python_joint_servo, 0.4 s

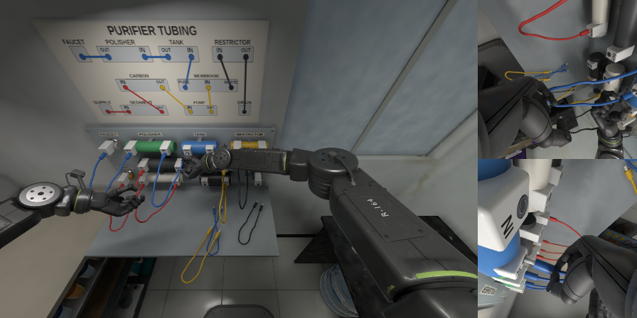R joints 80 5 -103 71 128 -16 148, 563 222 321, 34 93 16, -18 23 -96, 0, tips 15 30 90, 16 44 92, 6 38 52, -8 37 47, -19 35 43. L joints -40 78 26 111 133 -54 104, 422 301 330, 39 -92 8, 0 9 100, 14, tips 14 -20 90, 14 -59 91, 5 -36 62, -8 -34 55, -18 -33 50. Torso joints 851. Base. Head 0 44. Camera 136 3 745, 72 0 -69, 0 -100 0
right.servo_j([1.404, 0.088, -1.791, 1.237, 2.240, -0.272, 2.591])
right.gripper.move(0.000)
right.move_thumb(0.015, 0.030, 0.090)
right.move_index(0.016, 0.044, 0.092)
right.move_middle(0.006, 0.038, 0.052)
right.move_ring(-0.008, 0.037, 0.047)
right.move_little(-0.019, 0.035, 0.043)
left.servo_j([-0.691, 1.354, 0.448, 1.937, 2.313, -0.934, 1.819])
left.gripper.move(0.014)
left.move_thumb(0.014, -0.020, 0.090)
left.move_index(0.014, -0.059, 0.091)
left.move_middle(0.005, -0.036, 0.062)
left.move_ring(-0.008, -0.034, 0.055)
left.move_little(-0.018, -0.033, 0.050)
torso.move(0.851)
base.move(0.000, 0.000, 0.000)
head.move(-0.001, 0.759)

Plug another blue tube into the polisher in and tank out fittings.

right.servo_j([1.387, 0.080, -1.765, 1.201, 2.243, -0.301, 2.565])
right.move_thumb(0.017, 0.046, 0.081)
right.move_index(0.020, 0.028, 0.080)
left.servo_j([-0.688, 1.358, 0.443, 1.935, 2.317, -0.932, 1.817])
left.gripper.move(0.015)
left.move_middle(0.005, -0.037, 0.062)
head.move(-0.003, 0.760)
